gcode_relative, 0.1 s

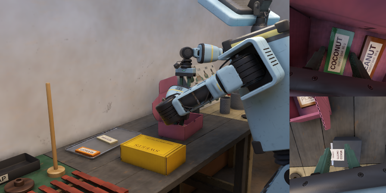R 558 -240 181, -4 13 -99, 100 7 -3, 33. L 462 8 17, 17 1 -99, 5 -100 0, 58. Base. Camera -307 1321 572, 58 -78 -24, -81 -59 -2

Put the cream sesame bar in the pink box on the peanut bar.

T2 G91 G1 X-0.3 Y2.2 Z27.0
